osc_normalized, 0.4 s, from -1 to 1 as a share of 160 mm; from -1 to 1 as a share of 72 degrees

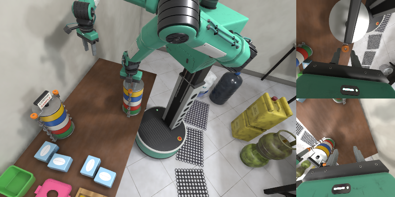R 538 -284 1215, 1 1 -100, 35 -94 0, 50. L 411 -46 1089, -1 0 -100, -68 74 1, 33. Base. Camera 730 461 1747, -43 -46 -78, -83 55 13

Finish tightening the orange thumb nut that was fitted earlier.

[0.000, 0.000, 0.000, 0.000, 0.000, 0.000, 0.08, -0.005, 0.006, -0.170, 0.000, 0.000, 0.000, 0.39, 0.000, 0.000, 0.000]
